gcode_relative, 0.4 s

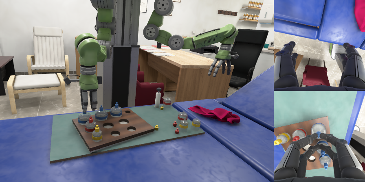R 355 -373 798, -1 0 -100, -99 16 1, 3, tips 19 -11 146, 18 8 145, -18 6 146, -18 -5 146. L 376 469 886, 0 0 -100, 0 -100 0, 126, tips 18 74 147, 18 -74 147, -18 -74 147, -18 74 147. Base. Camera 1025 -590 1134, -78 53 -34, 53 84 7

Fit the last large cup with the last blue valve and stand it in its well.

T1 G91 G1 X-0.4 Y0.6 Z3.5 A0.0 B0.0 C0.0 S17.9
T1 M100 (thumb) 0.0 -12.9 2.3
T1 M100 (index) 0.0 16.3 4.5
T1 M100 (middle) 0.0 18.5 4.5
T1 M100 (ring) 0.0 -19.0 4.5
